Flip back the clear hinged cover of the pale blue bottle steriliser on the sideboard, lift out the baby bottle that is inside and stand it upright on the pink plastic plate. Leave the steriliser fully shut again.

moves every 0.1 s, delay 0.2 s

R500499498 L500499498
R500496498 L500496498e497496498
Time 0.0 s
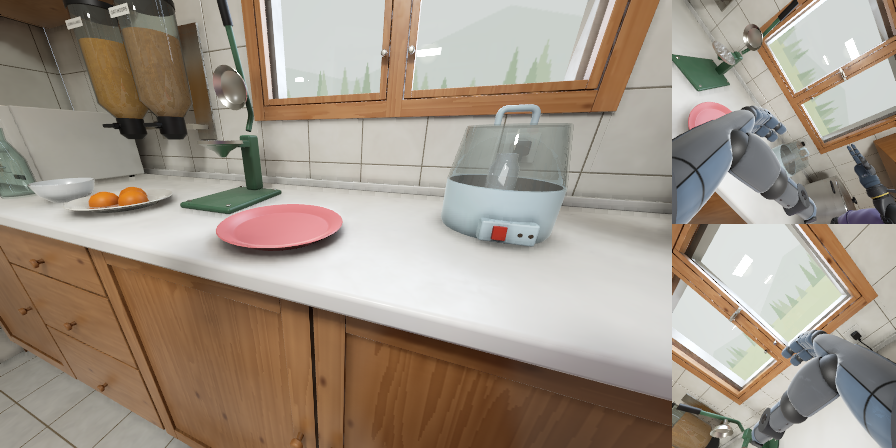C521 R557427329421507561561505579083t517489604i526592607m507592607e626479285 L462452286599491511509474404083t517511604i526408607m507408607e406516223

R500490497e492499507 L500490498e492486494
R500483497e487496510 L500483497501500500500e490476490
R500477497e486490509 L500477497e490470489
R500471497501500500500e485484510 L500472497e492466492
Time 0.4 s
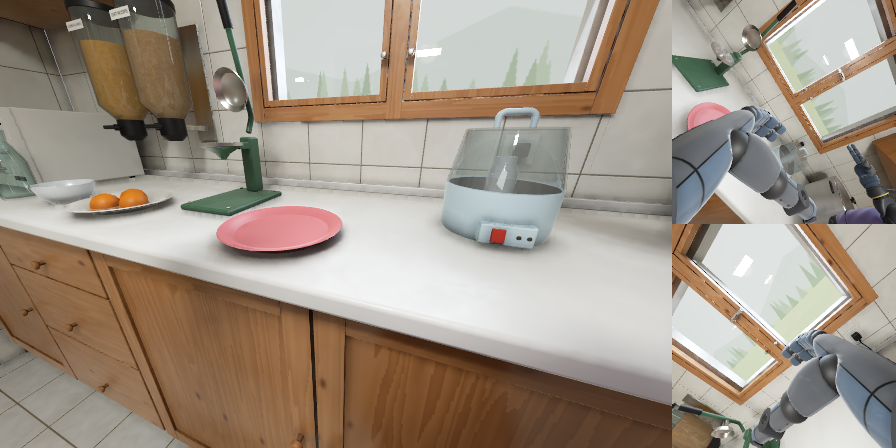C521 R557426329421507561561506579083t517489604i526592607m507592607e624481287 L462452286599491511509475404083t517511604i526408607m507408607e403514221

R500471498e485483509 L500472498e494467494
R499476499e489484506 L499476499e496472494
R500479499e491485503 L499479499e498475495
R500480499e491486503 L500480499e499476495
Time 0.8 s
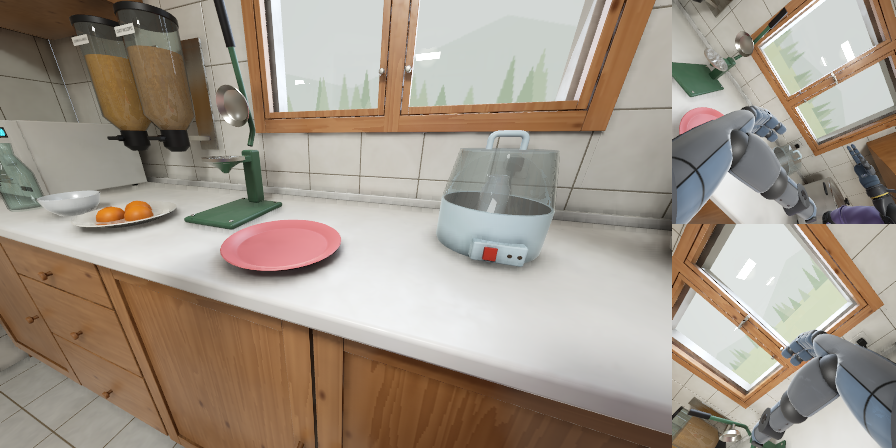C521 R557425330421506561561505579083t517489604i526592607m507592607e618484292 L461451287599491511509475404083t517511604i526408607m507408607e400510219

R500479499e490485503 L500479499e498475495
R499480499e491485503 L500480498e498476495
R499481499e491487503 L499481498e499478495
R499480499500500500500e487487505 L499481499e499476495
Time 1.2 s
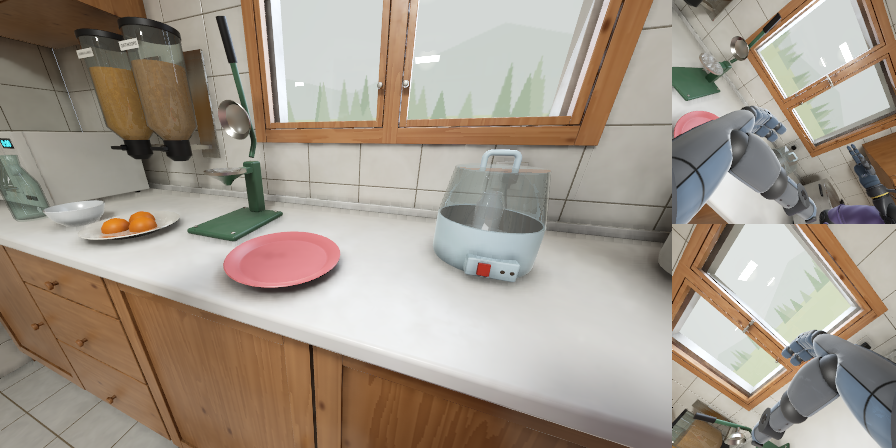C521 R556426331421506561561505579083t517489604i526592607m507592607e614487294 L461451288599491511509475404083t517511604i526408607m507408607e398509217

R500482499e486489504 L500483500e498477494
R500488499e487495503 L500487499500500500500e498481493
R499495499e488501503 L500495499e498490495
Re492502503
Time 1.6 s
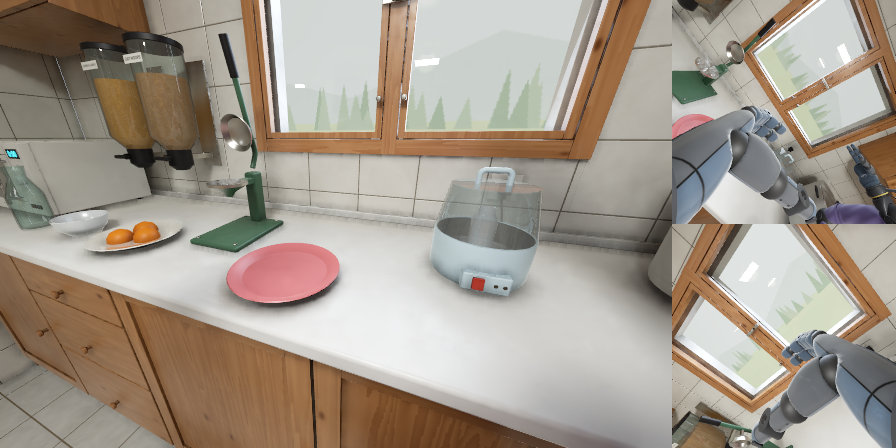C521 R556428332421506560561505579083t517489604i526592607m507592607e608491296 L460454289599491511509475404083t517511604i526408607m507408607e397508215

hold
hold
R501498498500500500500
R502500498499500499500t500508501i500492500m500492500
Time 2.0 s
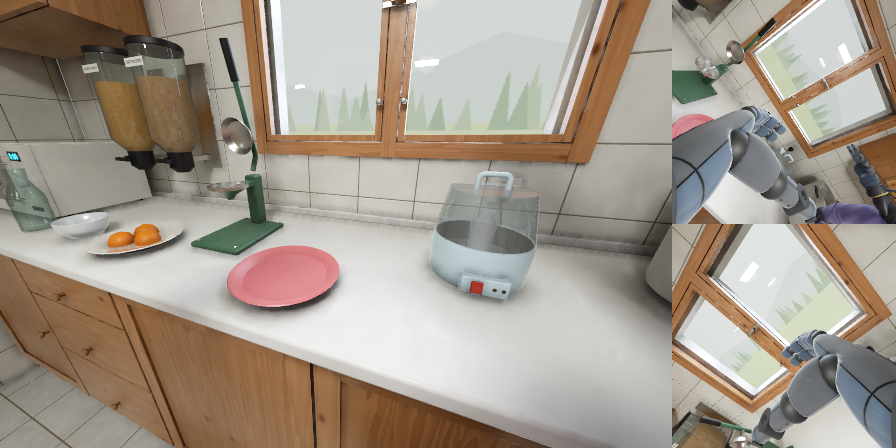C521 R555429332421506561561505579083t517489604i526592607m507592607e607492297 L460454290599491511509474404083t517511604i526408607m507408607e397508215

R505507502499500495500t500511501i500488500m500488500
R508514506498499490500t500512501i500488500m500488500
R512520508497499486500t500513500i500488500m500488500
R514523509497499484500t500512500i500488500m500488500
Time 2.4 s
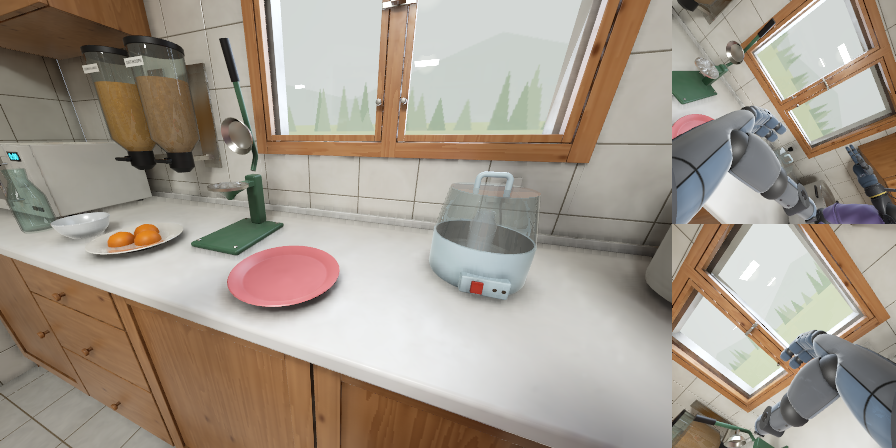C521 R557432334421514560561502580067t517499606i526581607m507581607e610494295 L460454289599491511509475404083t517511604i526408607m507408607e397508215

R514525510497499483500t500513500i500488500m500488500
R513525511497498483500t500503500i500499500m500499500
R513525511497498482500t501513498i500493498m500496499
R514525510497499482500t500503500i500496500m500496500
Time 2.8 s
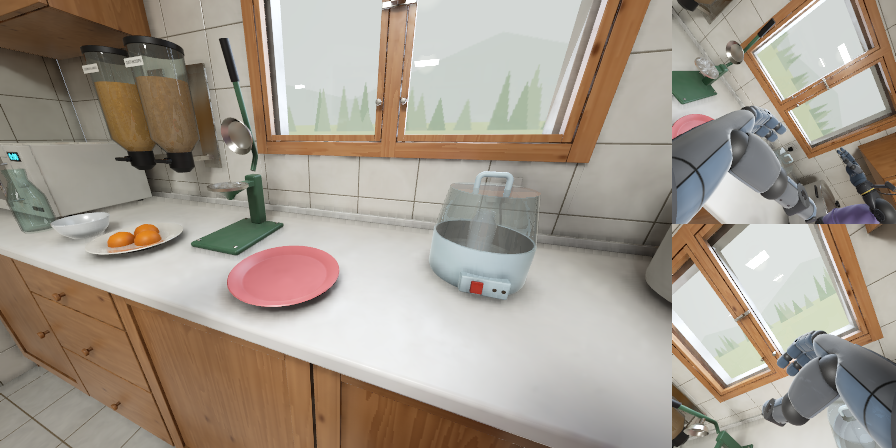C521 R563444339426535557558491581042t517512606i526569607m507569607e617498288 L460454289599491511509474404083t517511604i526408607m507408607e396508215

R514525510496499483500
R513525510496499483500t500510499i500491499m500495500
R513526511497499483500t500499500i500499500m500499500
R513526511497499482500
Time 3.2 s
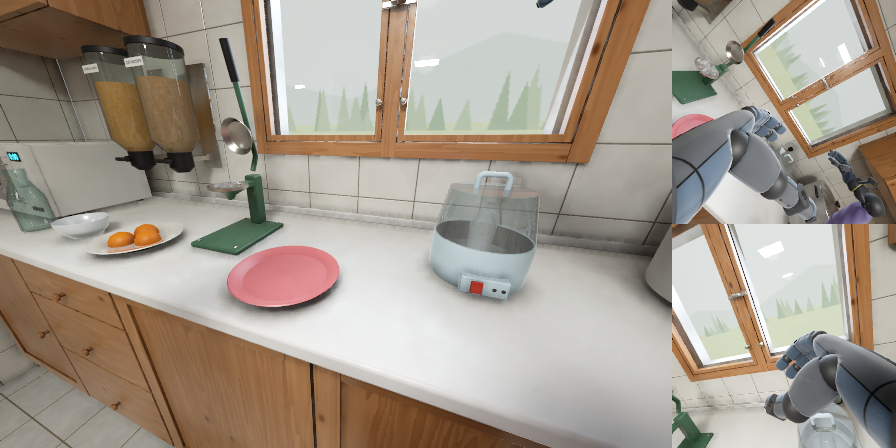C521 R570456344437556553552481583031t517518605i526565607m507565607e623499282 L460454289599491511509474404083t517511604i526408607m507408607e396508215

R513525511497499482500
R513525510497499483500
R513526510496499483500
R513526510496498483500
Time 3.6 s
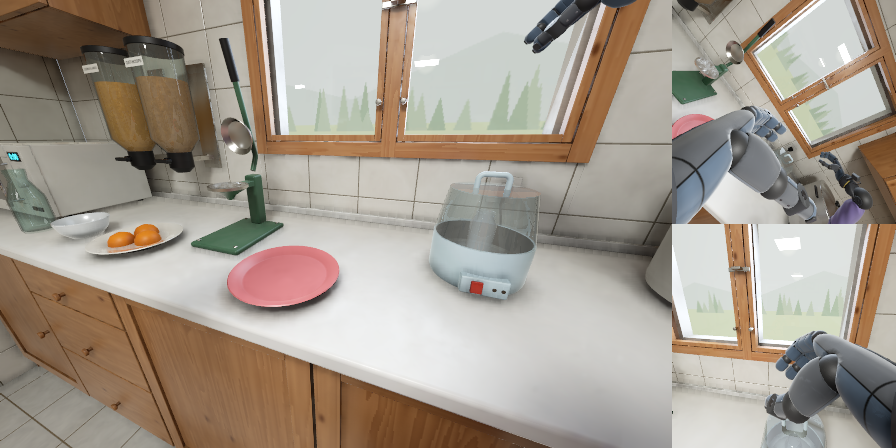C521 R576469349453573549544472585033t517516605i526565606m507565606e627500278 L460454289599491511509474404083t517511604i526408607m507408607e396508215

R512526511497498483500
R512526511497499483500
R513527511497499482500
R513526510497499483500
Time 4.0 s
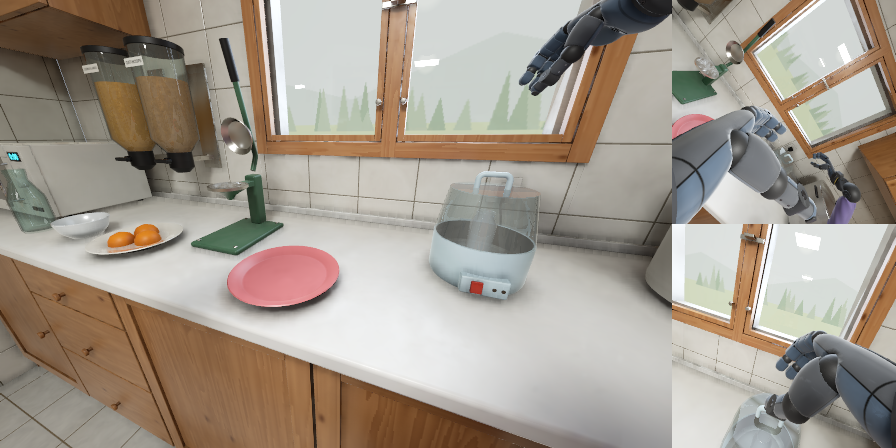C521 R582481355472586544534466588033t517516605i526565606m507565606e630500275 L460454289599491511509474404083t517511604i526408607m507408607e396508215

R512525509497499483500
R511524509497499484500e504491498
R509519507498499488500
R506512504499499492500
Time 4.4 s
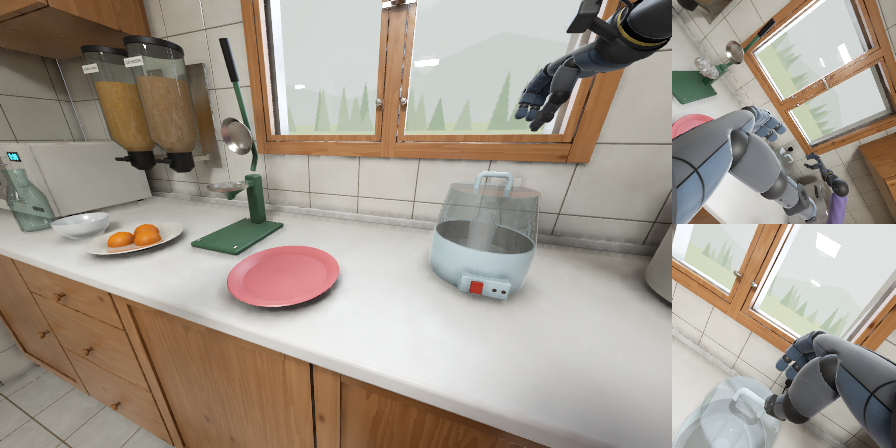C521 R588493360494592539523463590033t517516605i526565606m507565606e632497273 L460454289599491511509474404083t517511604i526408607m507408607e396508215

R502505501499500496500
hold
L499499498
hold
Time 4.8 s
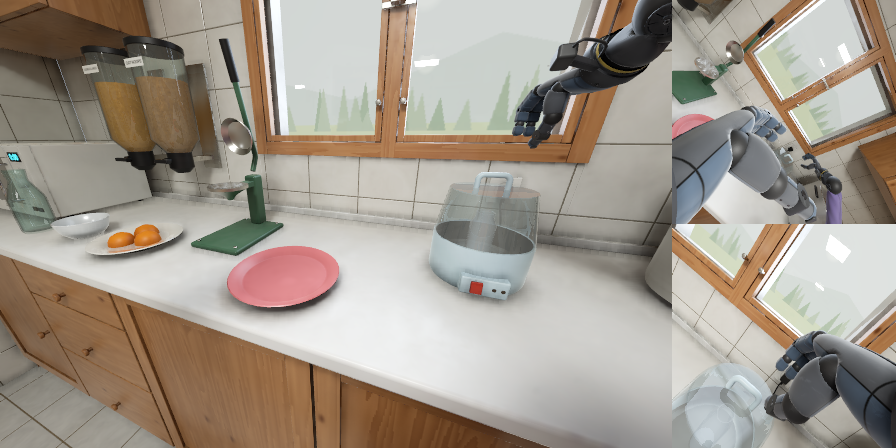C521 R589497361501593538520463591033t517516605i526565606m507565606e632497273 L460454289599491511509474404083t517511604i526408607m507408607e396508215

hold
hold
R500498497
R500497496
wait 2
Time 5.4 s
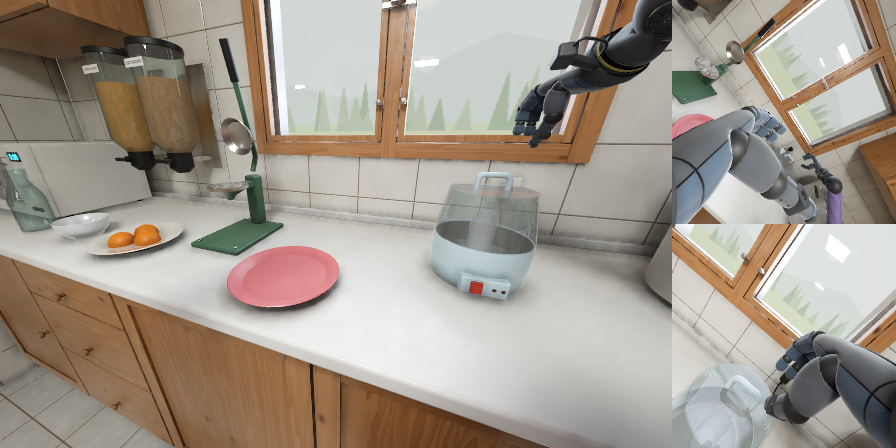C521 R589497361501593538520463591033t517516605i526565606m507565606e633497273 L460454289599491511509474404083t517511604i526408607m507408607e396508215

hold
R498506505
R497515512
R497520516
R497520516
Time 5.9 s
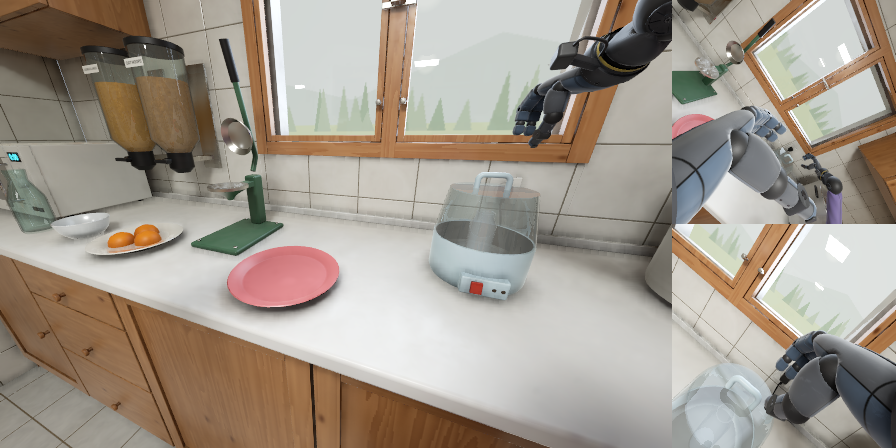C521 R589499363501593538520463591033t517516605i526565606m507565606e631498274 L460454289599491511509475404083t517511604i526408607m507408607e396508215

R497519515
R498518513
R499515509
R499513506
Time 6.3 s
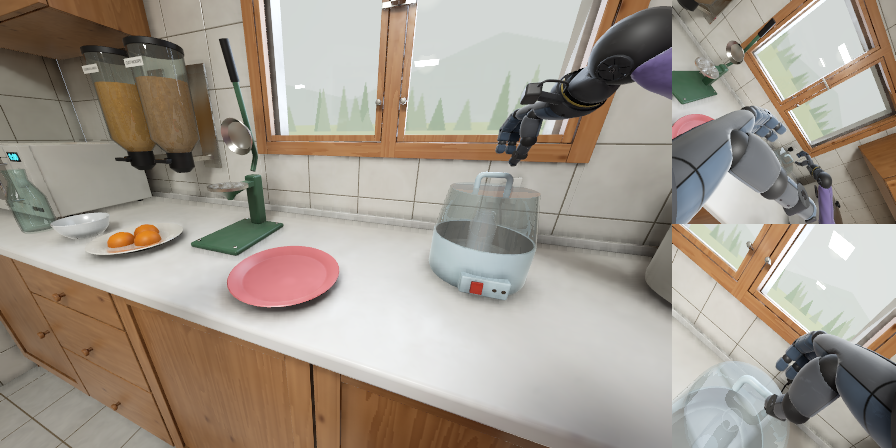C521 R588508370501593538520463591033t517516605i526565606m507565606e627503276 L460454289599491511509474404083t517511604i526408607m507408607e396508215

R500512504
R500511503
R500507502
hold
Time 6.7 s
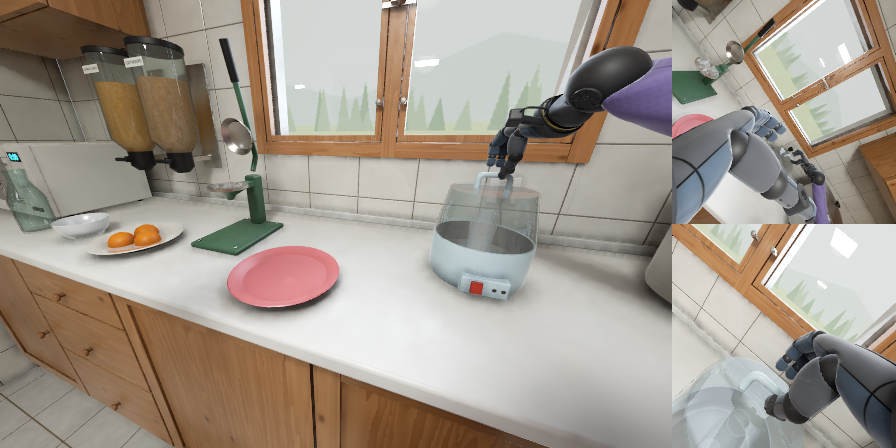C521 R588514373501593538520463591033t517516605i526565606m507565606e625506277 L460454289599491511509474404083t517511604i526408607m507408607e396508215

hold
hold
Rt500504500i500495500m500495500
hold
Rt500504500i500495500m500495500
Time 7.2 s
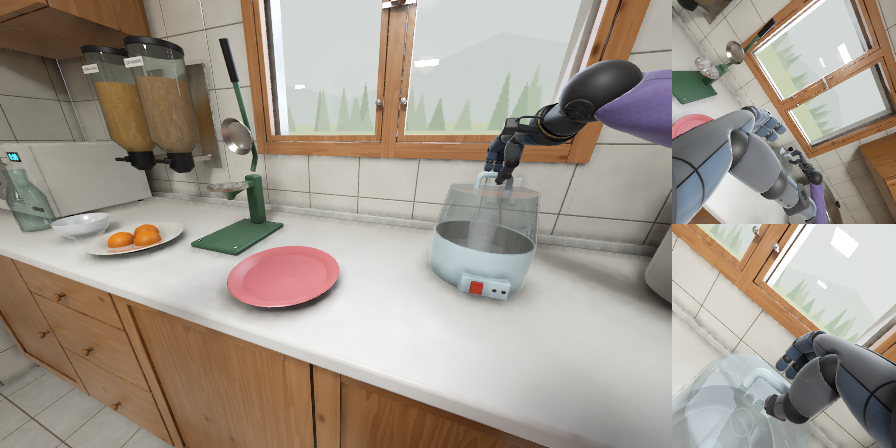C521 R588516374501593538520463591032t517516605i526564606m507564606e625507277 L460454289599491511509474404083t517511604i526408607m507408607e396508215

Rt500504500i500495500m500495500
Ri500495500m500495500
Rt500503500i500495500m500495500
Rt500504500i500495500m500495500
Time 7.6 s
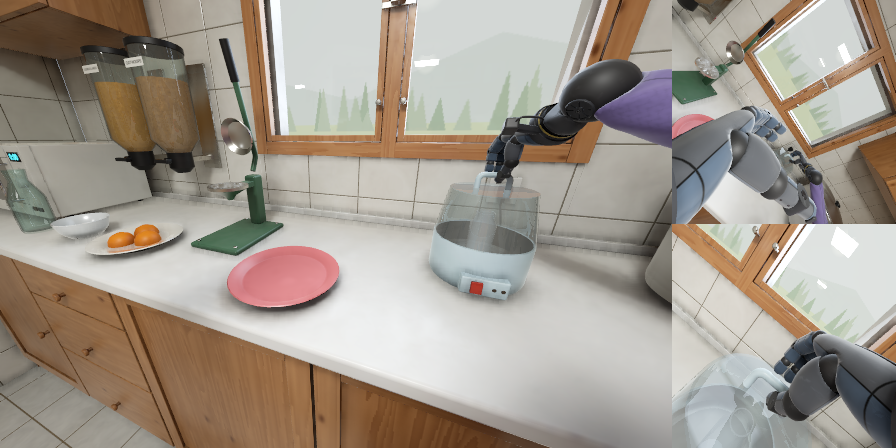C521 R588516374501593538520463591021t517521605i526557606m507557606e625507277 L460454289599491511509474404083t517511604i526408607m507408607e396508215

Ri500495500m500495500
Rt500504500i500495500m500495500
Rt500504500i500495500m500495500
Rt500504500i500501500m500495500
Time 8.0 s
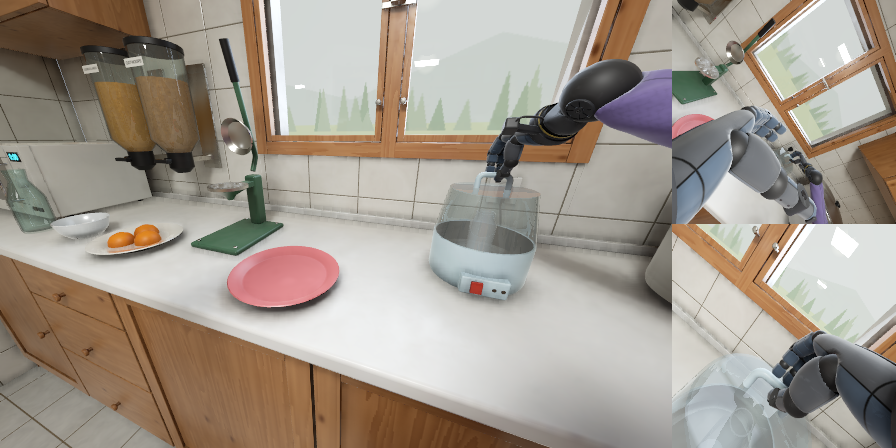C521 R588516374501593538520463591011t517524605i526551607m507551607e625507277 L460454289599491511509474404083t517511604i526408607m507408607e396508215

Rt499499500i500501500m500494500
Rt500502499i500498499m500498499
Rt500507498i500494497m500496498
Rt501512497i500491496m500495498
Rt501513496i500491496m500495498
R501496501
R503491507m500495498
R505487513499500500500
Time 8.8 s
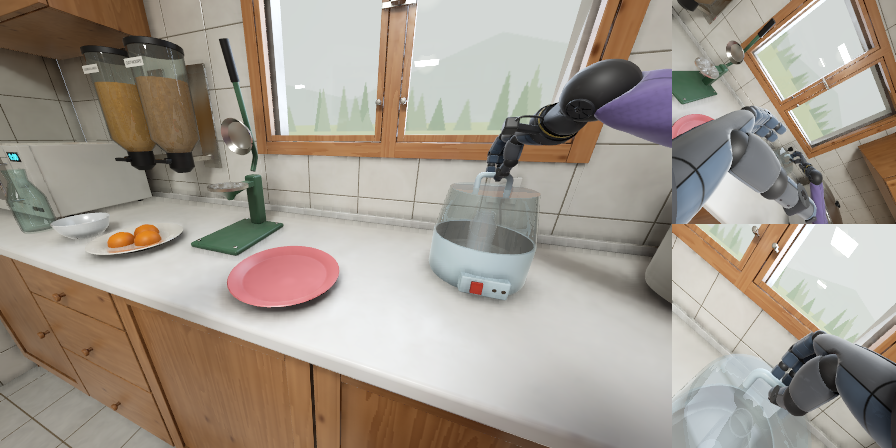C521 R588516374501593538520463591007t517526605i526549607m507549607e625507277 L460454289599491511509474404083t517511604i526408607m507408607e396508215

R506487516
R507488516
R507489516499499500500
R507490517
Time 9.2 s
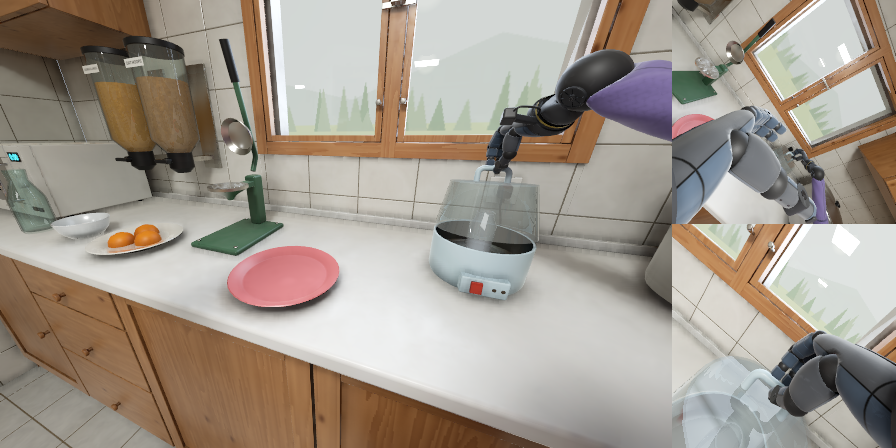C521 R590511380501593537520464591007t517526605i526548606m507548606e621505282 L460454289599491511509474404083t517511604i526408607m507408607e397508215

R507492517500500500500
R507493517500500500500
R506495516499500500500
R505496512
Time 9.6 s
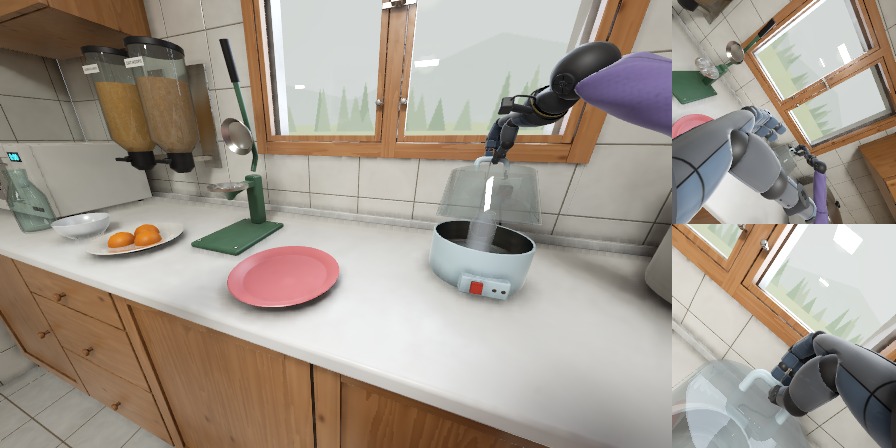C521 R593508388500593536520465592006t518527605i526548606m507548606e616503287 L460454289599491511509475404083t517511604i526408607m507408607e397508215

Rt499509498i500494498
Rt499505499i500497499m500498499
hold
R500501499
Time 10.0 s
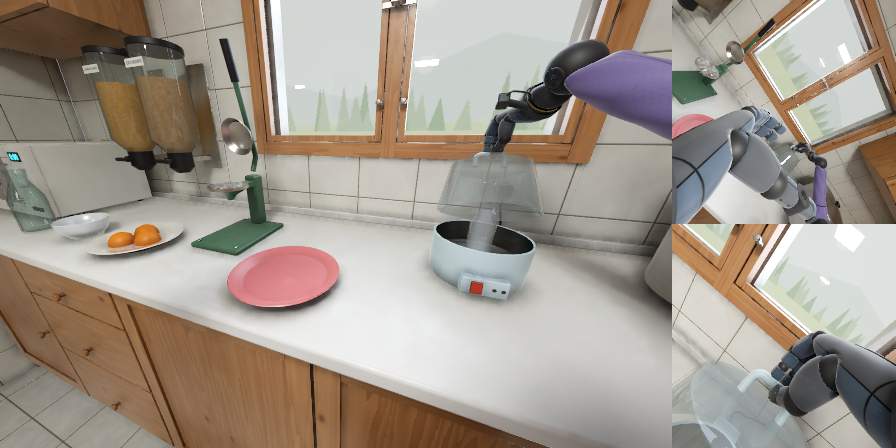C521 R594506392500594535520466592006t518527605i526548606m507548606e613502290 L460454289599491511509475404083t517511604i526408607m507408607e397508215

Rt499503499i500498499m500499499
R501500500t500501500i500499500m500499500
R501500502t500498500i500502500m500502500
R501499502t500496500i500505500m500505500
R501499501t500490500i500514500m500513500
R501498501t499477499i500526500m500524500
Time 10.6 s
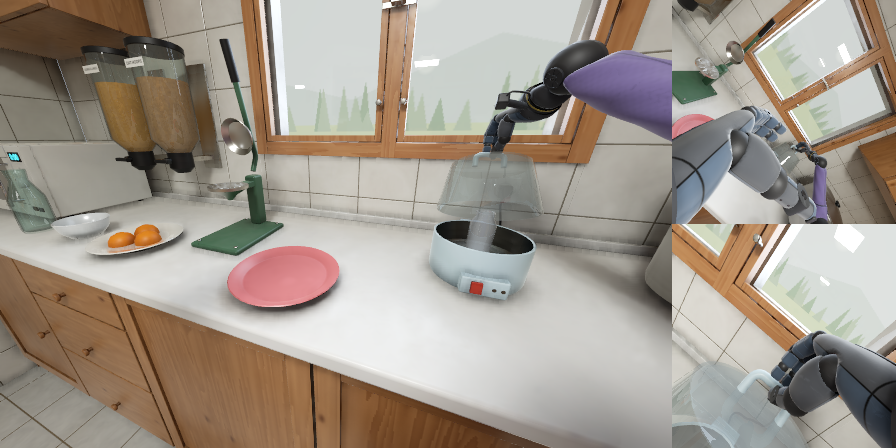C521 R594506393500594535520466592009t518524605i526549606m507549606e612502290 L460454289599491511509475404083t517511604i526408607m507408607e397508215

R500491499t499472499i500525500m500521501
R500478496t499485500i500516500m500516500
R501470488503501501500t500497500
R502469478507503501500
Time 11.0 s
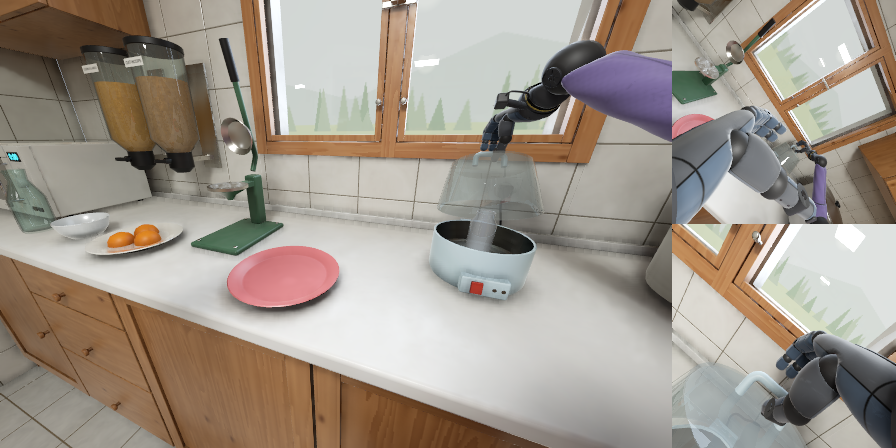C521 R594504394500594535520466592057t517501605i526573607m507573607e612500291 L460454289599491511509474404083t517511604i526408607m507408607e396508215

R502475468510506501500t500503500
R502483460513508502500e534500471
R501489459515508503500e537495466
R499491461514507503500e530495469
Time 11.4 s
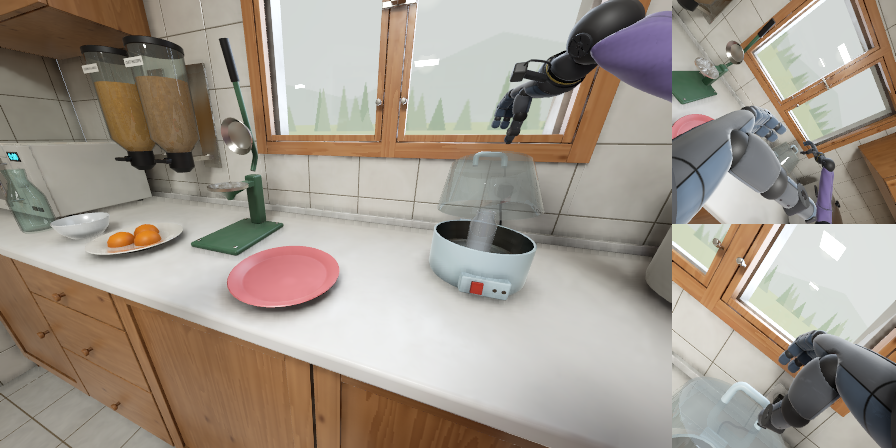C521 R596493384501589545526456586060t517502606i526577607m507577607e623500283 L460454289599491511509475404083t517511604i526408607m507408607e396508215

R498492464514506502500e517507475
R499497467514507502500e508521478
R501502469515508503500
R501508473516509503500
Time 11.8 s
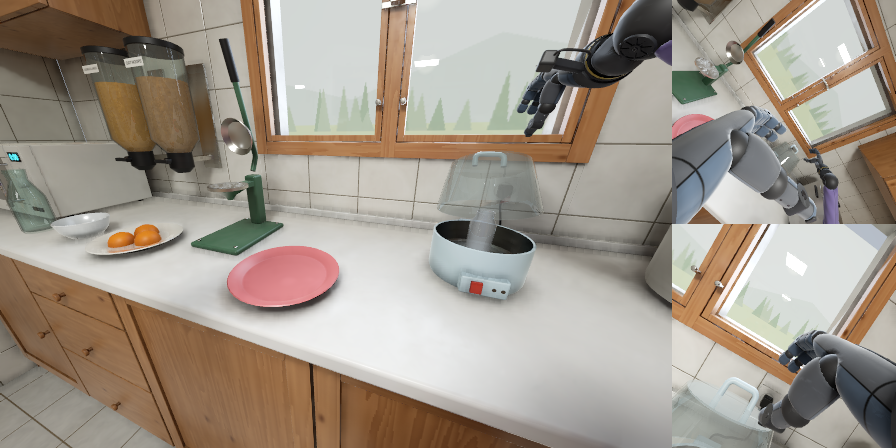C521 R596489369504577563536440571059t517503606i526577607m507577607e632502271 L460454289599491511509475404083t517511604i526408607m507408607e396508215

R501513477516509503500
R501517479516508503500
R501517480516508502500
R501517480516509502500e485531479
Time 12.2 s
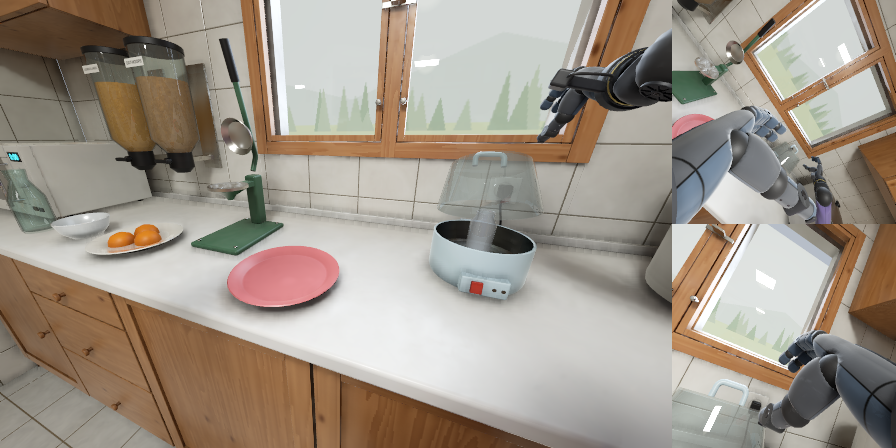C521 R596493359509561579547428550059t517503606i526577607m507577607e629518261 L460454289599491511509474404083t517511604i526408607m507408607e396508215

R500517481515509503500
R500518481515508503500
R500519482516508502500
R500522485516508502500
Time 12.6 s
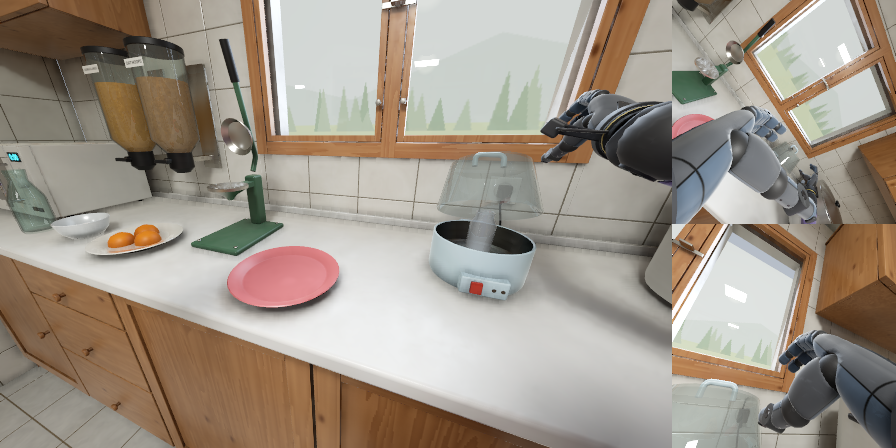C521 R597500351518542589555421526059t517503606i526577607m507577607e622532252 L460454289599491511509475404083t517511604i526408607m507408607e396508215

R499527487516508502500e478522485
R499534486516509502500e478519486
R499538488515508502500e477517490
R498540496515507503500e474515499
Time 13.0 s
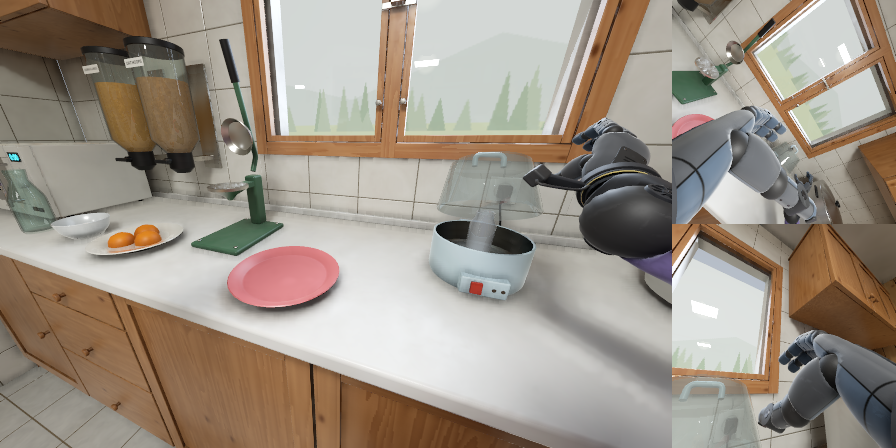C521 R597511345528521594560420500059t517503606i526577607m507577607e612541244 L460454289599491511509474404083t517511604i526408607m507408607e397508215

R497537504514507503500e473512510
R498523510511506502500
R500512510507504501500
R501503505
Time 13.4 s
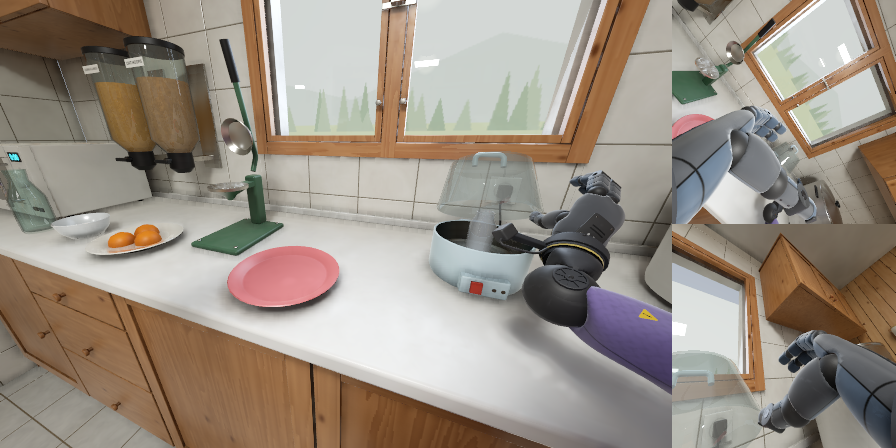C521 R596527345538503592561424477059t517503606i526577607m507577607e602547246 L460454289599491511509474404083t517511604i526408607m507408607e397508215

R500500500501500500500
hold
R500498499
hold
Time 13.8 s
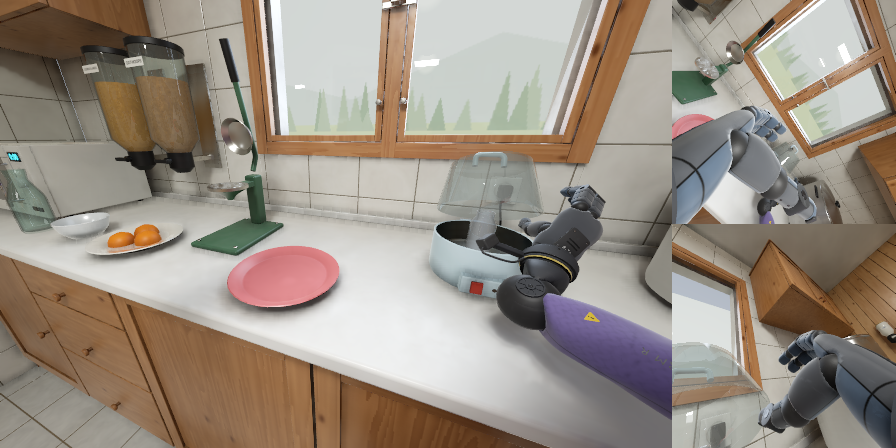C521 R596529347540498592561426472059t517503606i526577607m507577607e600547248 L460454289599491511509475404083t517511604i526408607m507408607e397508215

hold
R502499500
hold
hold
hold
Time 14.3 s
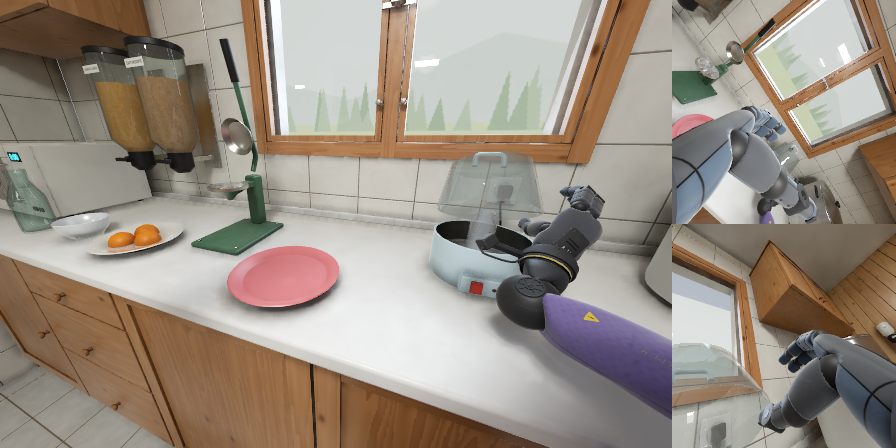C521 R597529347540498592561426472059t517503606i526577607m507577607e601547248 L460454289599491511509474404083t517511604i526408607m507408607e397508215

R504498507t500508500i500492500m500492500
R508497515t500505501i500497500m500499500
R510497518t501516499i500489498m500494499
R509498517t500503500i500495500m500495500
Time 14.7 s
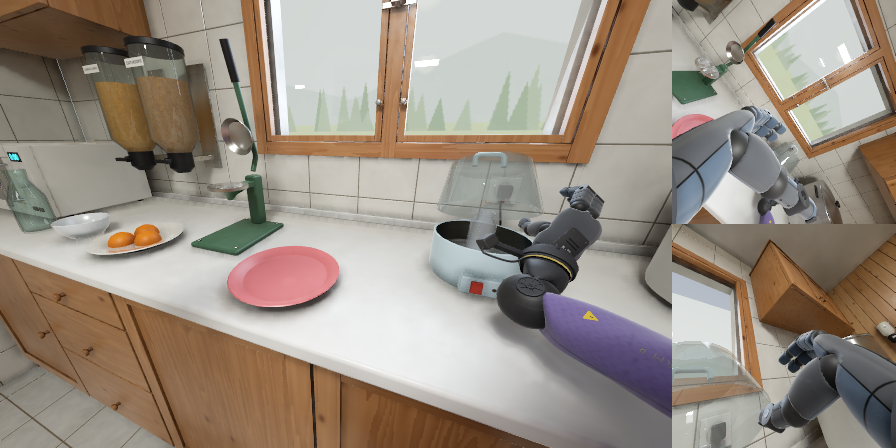C521 R598529350540498592561426472053t517506606i526574607m507574607e600546251 L460454289599491511509475404083t517511604i526408607m507408607e397508215

R509497514t500502500i500495500m500495500
R508496511t500506499i500494499m500497500
R507496509t501521496i500486497m500493499
R506495508t500504499i500495499m500497499
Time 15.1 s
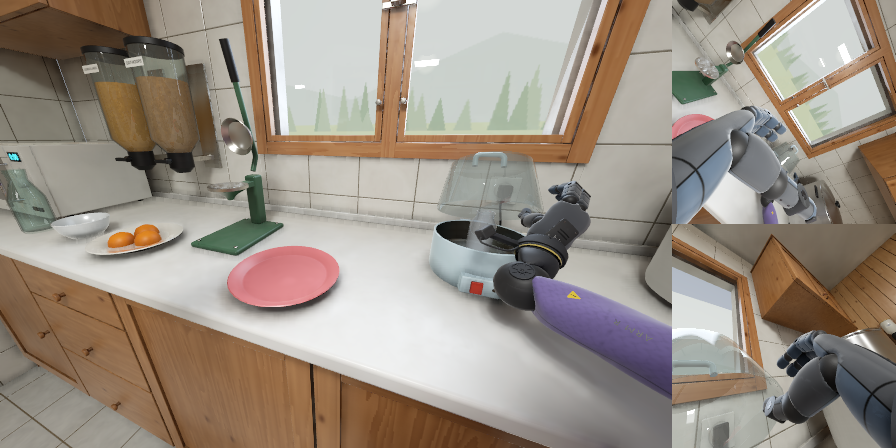C521 R602528357540498592561426472040t517512606i526568607m507568607e600544256 L460454289599491511509474404083t517511604i526408607m507408607e397508215

R504496504t499494501i500502501m500502501
Rt499488501
hold
Rt500497500
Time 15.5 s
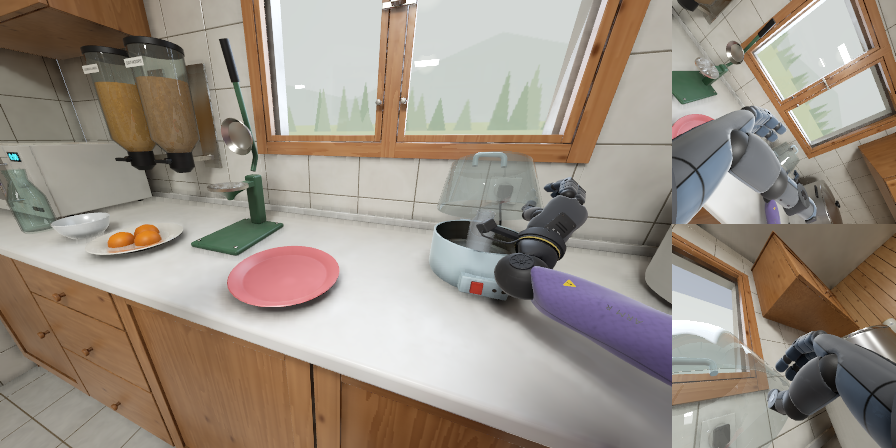C521 R604527360540498592561426472031t517518605i526565606m507565606e600543258 L460454289599491511509474404083t517511604i526408607m507408607e397508215

R500499499
hold
Rt500506501i500494500m500494500
Rt500506500
Ri500494500m500494500
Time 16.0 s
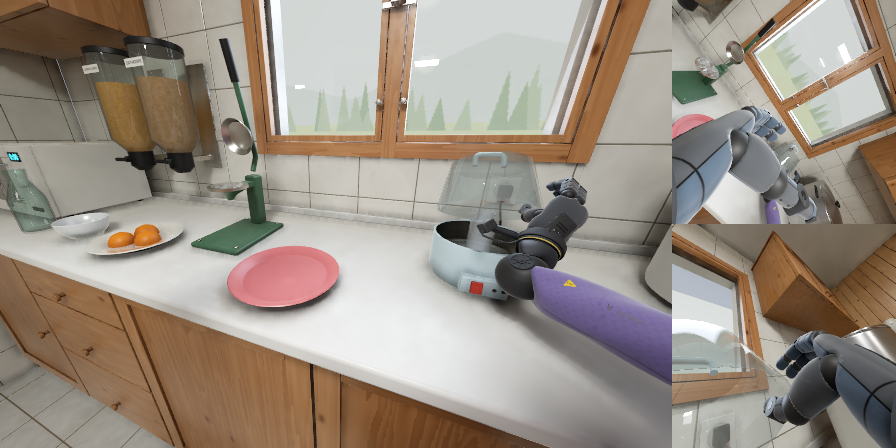C521 R604527360540498592561426472036t517514606i526566607m507566607e600543258 L460454289599491511509474404083t517511604i526408607m507408607e397508215

Rt500505500i500494500m500494500
Rt500504500i500494500m500494500
Rt500504500i500494500m500494500
Rt500505500i500494500m500494500
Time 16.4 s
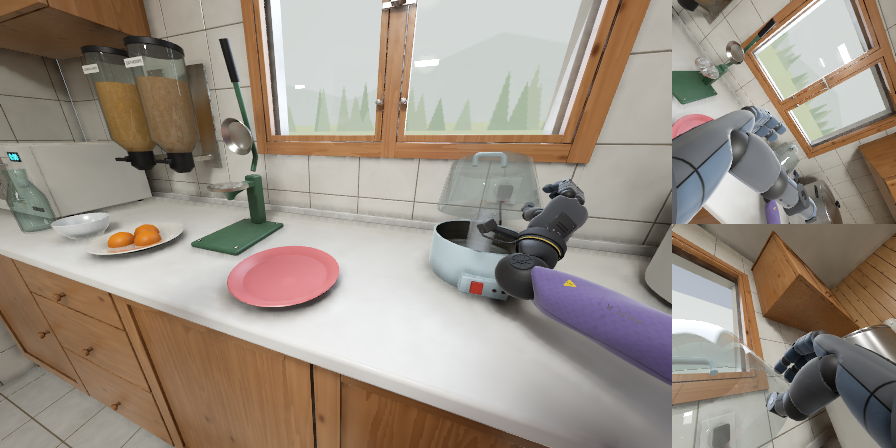C521 R604527360540498592561426472021t517520606i526557607m507557607e600543258 L460454289599491511509474404083t517511604i526408607m507408607e397508215

Ri500494500m500494500
Rt500504500i500494500m500494500
Rt500499500i500494500m500494500
Rt500499500i500494500m500494500
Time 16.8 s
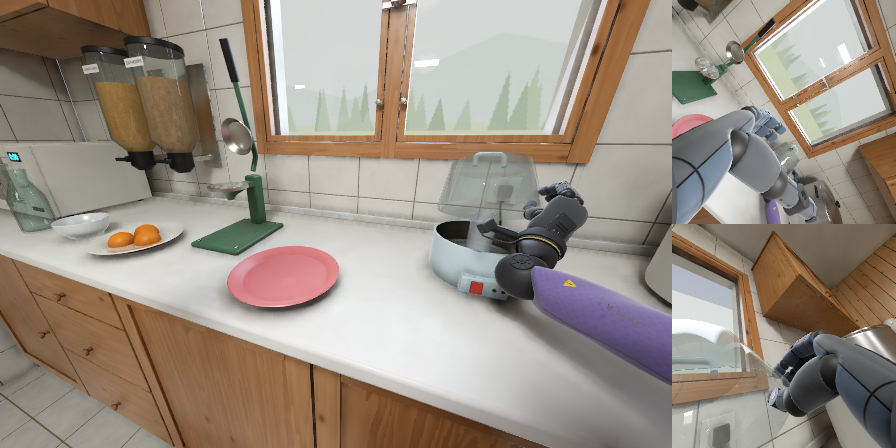C521 R604527360540498592561426472010t517524606i526550607m507550607e600543258 L460454289599491511509474404083t517511604i526408607m507408607e397508215

Rt500506499i500498499m500499499
Rt501513497i500496497m500498498
Rt501519494i500493495m500497497
R502493503501501499500t501514496i500493496m500497498
R505483510502501495500t501513496i500492496m500496498
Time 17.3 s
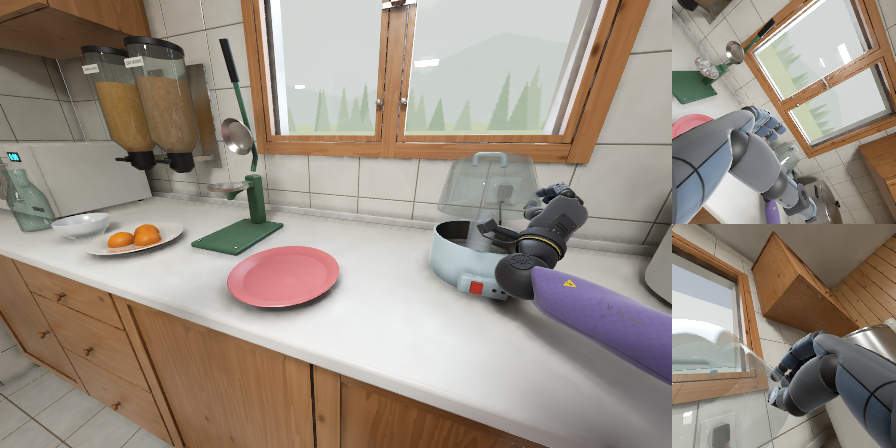C521 R604528360540498592561426472006t517526606i526547606m507547606e600543258 L460454289599491511509474404083t517511604i526408607m507408607e397508215

R508476518503500492500t500514495i500491495
R510473524503499492500t500516495i500490495m500496498
R512474529503497494500i500489495m500495498
R514476532502494496500t498515495
